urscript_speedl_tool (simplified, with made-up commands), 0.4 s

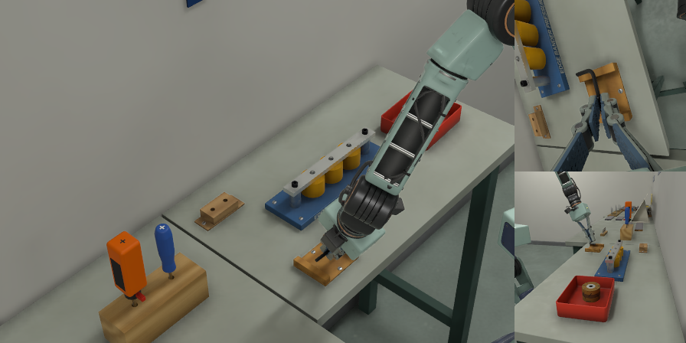R 90 1143 1113, -17 86 49, 61 48 -63, 5. Base. Camera 1199, -3 65 76, 100 4 0

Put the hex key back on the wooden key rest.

speedl(in_tool([-0.005, 0.013, 0.015, 0.05, 0.01, -0.05]), a=5)
rq_move(255)
set_base([0.000, 0.000, 0.000])
